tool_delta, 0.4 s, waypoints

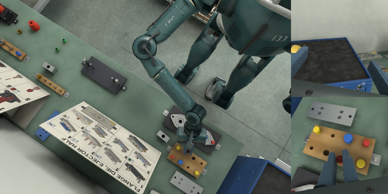R 171 1038 -38, -4 76 -65, -100 1 7, 12. L 599 785 -62, -65 7 -75, -72 25 65, 110. Base. Camera 1902, 0 98 18, 100 0 0

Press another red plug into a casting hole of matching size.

R444497446500500500488 L500500500 B500500500
